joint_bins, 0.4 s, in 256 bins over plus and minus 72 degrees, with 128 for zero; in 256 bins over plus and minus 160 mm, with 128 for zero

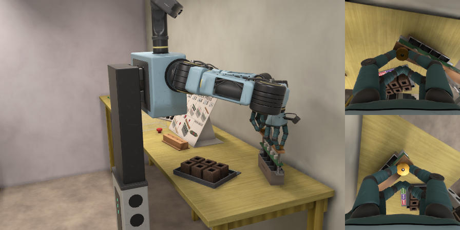R joints 73 59 -83 112 -101 86 28, 440 -234 178, 0 0 -100, -91 -42 0, 18, tips 18 -16 130, 19 18 131, -19 5 125, -19 -4 125. L joints 77 4 -85 66 -103 89 -22, 512 -28 178, 0 0 -100, 12 -99 0, 18, tips 18 16 130, 19 -18 130, -19 -4 126, -19 5 126. Torso joints 833. Base. Camera -352 -1272 622, 32 92 -24, 94 -34 -4

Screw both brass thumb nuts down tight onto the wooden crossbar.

129 125 128 124 128 128 172 7 128 128 128 128 128 128 128 128 128 128 128 128 130 130 126 129 130 127 85 8 128 128 128 128 128 128 128 128 128 128 128 128 128 128 128 128
